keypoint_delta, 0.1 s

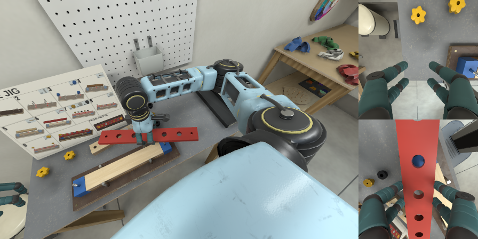R -119 452 239, 1 100 0, 3 0 -100, 50, tips 19 -33 130, 19 34 131, -19 34 131, -19 -32 131. L -506 454 12, 0 100 0, 89 0 46, 38, tips 19 27 131, 19 -27 131, -19 -27 131, -19 27 131. Base. Camera 577, 0 82 57, 100 0 0

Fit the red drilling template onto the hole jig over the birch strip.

R454491452486501484509501517t500517496i500472492m500472493r500526493 L500500500496500497504500501t500500500i500500500m500500500r500500500 B500500500
